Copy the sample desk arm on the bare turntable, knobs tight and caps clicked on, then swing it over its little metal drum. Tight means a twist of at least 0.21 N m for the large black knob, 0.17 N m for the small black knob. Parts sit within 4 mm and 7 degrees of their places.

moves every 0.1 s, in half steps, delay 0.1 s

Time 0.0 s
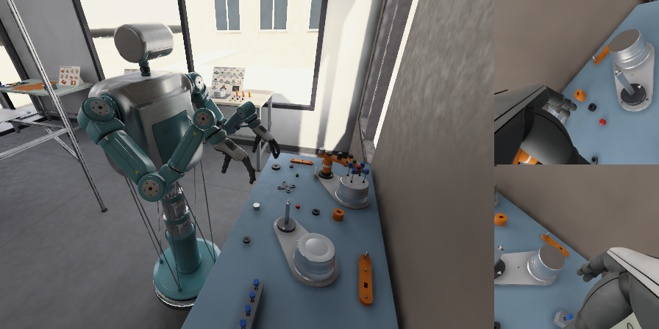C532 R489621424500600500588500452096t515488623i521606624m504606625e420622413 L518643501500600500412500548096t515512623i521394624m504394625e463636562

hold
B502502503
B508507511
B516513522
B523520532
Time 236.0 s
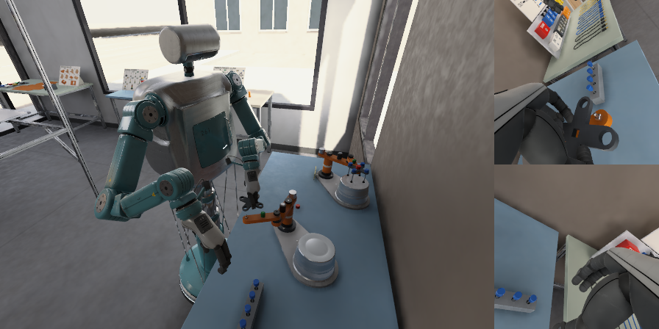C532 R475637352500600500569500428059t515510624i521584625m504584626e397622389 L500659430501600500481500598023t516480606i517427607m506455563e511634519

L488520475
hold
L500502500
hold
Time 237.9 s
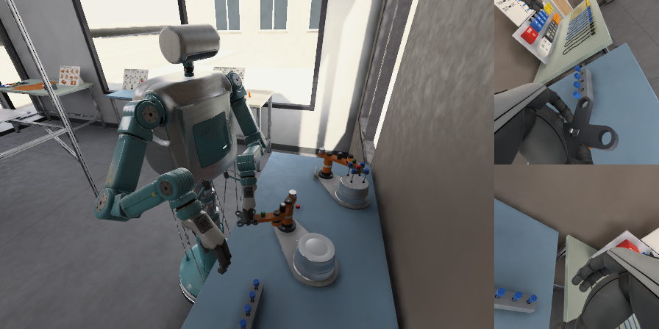C532 R475637352500600500569500428059t515510624i521584625m504584626e397622389 L495671421499600499488501599024t516480607i517427607m506455563e508635516

L500486500t499503500i500497500
L500472500t499503500i500497500
L500466500t500503500i500497500m500501502
L500470500i499498500m500501506
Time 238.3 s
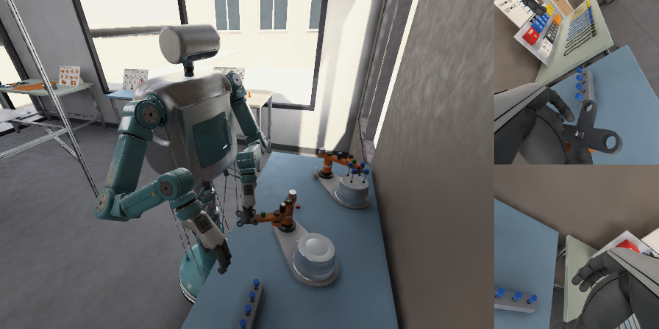C532 R475637352500600500569500428059t515510624i521584625m504584626e397622389 L495667421499600499488501599028t516483607i517424607m506455563e508635515

L500480500
Lm500500506
Lm500500506
hold
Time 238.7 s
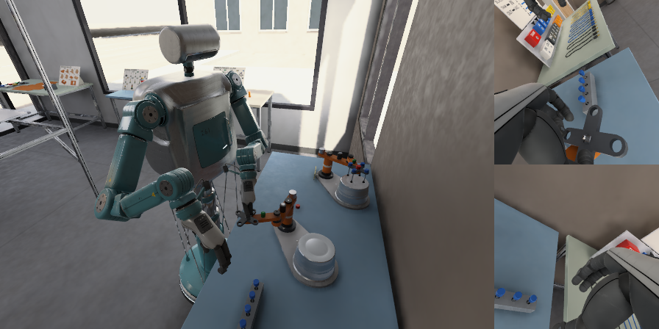C532 R475637352500600500569500428059t515510624i521584625m504584626e397622389 L495664421499600499488501599030t516484607i516422607m506456570e509634514

hold
Lt500502504i500497506m500500505
Lt503509512i501488514m499499521
Lt500518516i502478516m498472544
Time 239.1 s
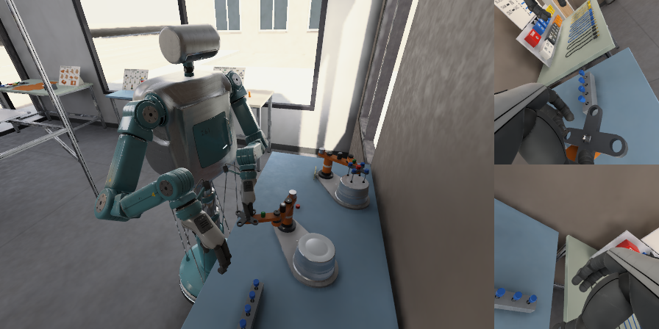C532 R475637352500600500569500428059t515510624i521584625m504584626e397622389 L495664421499600499488501599032t516485609i516420611m506457576e509634514

Lt496522512i504477510m498446545
Lt498519505i505486503m499447529
Li504495500m500462508
Lt501505499i502499500m500482500
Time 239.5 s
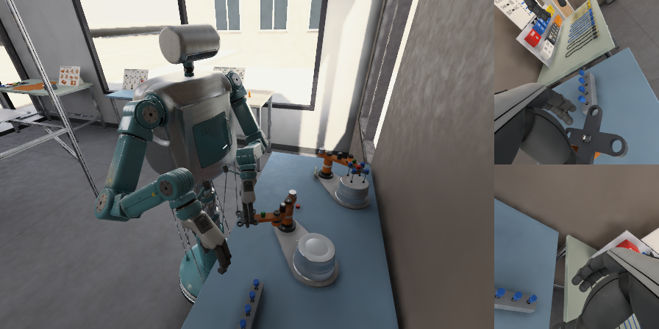C532 R475637352500600500569500428059t515510624i521584625m504584626e397622389 L495664421499600499488501599094t515509624i520395624m504406626e509634514

hold
hold
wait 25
L499498503t500498501i500501500m500501500
L502482518t499489501i500506501m500507500
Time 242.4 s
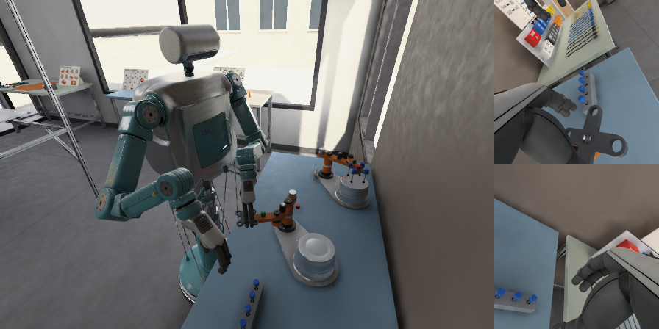C532 R475637352500600500569500428059t515510624i521584625m504584626e397622389 L495664421499600499488501599096t516512623i521394624m504394625e509634514

L506466537500498500500t500483501i500511501m500512500
L512468567500492500500i500514501m500512500e523506547
L519480591500488500500t500488500i500512500m500512500e523512574
L525492601503488501500t500488500i500512500m500512500e517514590
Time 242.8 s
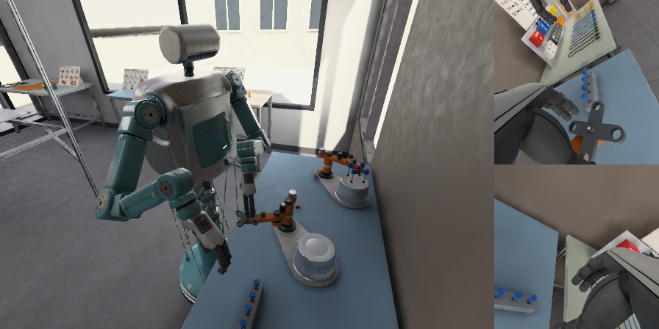C532 R475637352500600500569500428059t515510624i521584625m504584626e397622389 L497659429499600498486501599077t516497624i521405626m504405625e512635520

L531498602503488501500t500487500i500511500m500512500e514508595
L539502599502486499500t500494500i500512500m500512500e514500599
L546502597502486499500t500497500i500505500m500505500e515494601
L555502591501486502500t500498500i500505500m500505500e519484599
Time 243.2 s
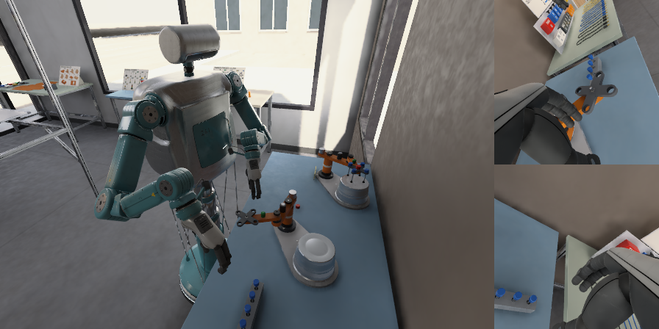C532 R475637352500600500569500428059t515510624i521584625m504584626e397622389 L503658450499600499477501597050t515485624i521420626m504419625e515636540

L565502584501486502500t500497500m500503500
L573500576502486499500t500495499i500505499
L581502569502486499500t500499500i500501500
L588508559502486499500t500495500i500503500m500502500
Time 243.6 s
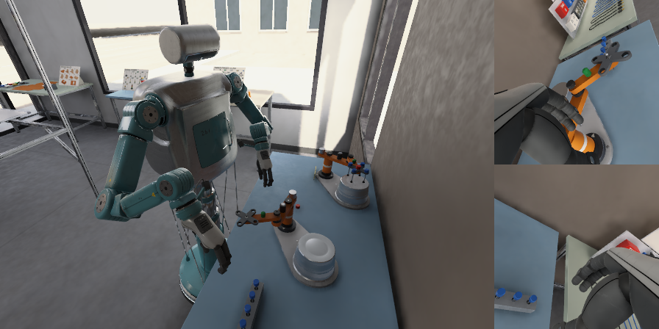C532 R475637352500600500569500428059t515510624i521584625m504584626e397622389 L516658468499600499467501594042t515482624i521425625m504424625e519631560

L590518550502486499500t500501500i500498500m500501500
L584540537500488500500t500501500
L576564526500490500500i500498500m500499500
L568578519500490500500
